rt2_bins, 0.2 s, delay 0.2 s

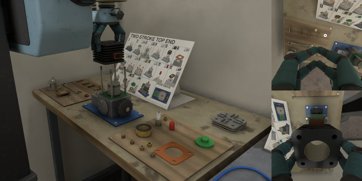R 378 74 258, 0 0 -100, -98 21 0, 85, tips 19 -50 131, 19 51 131, -19 52 131, -19 -50 131. L 497 294 244, 0 0 -100, 0 -100 0, 0, tips 18 7 128, 19 -4 127, -19 -5 128, -19 6 128. Base. Camera -278 -561 412, 74 57 -34, 61 -79 0

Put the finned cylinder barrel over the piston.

0 127 122 127 128 128 128 93 128 128 128 128 128 128 128 128 128 128 128 128 128 128 128 128 128 128 255 128 123 126 128 134 125 128 133 126 128 123 126 128 128 128
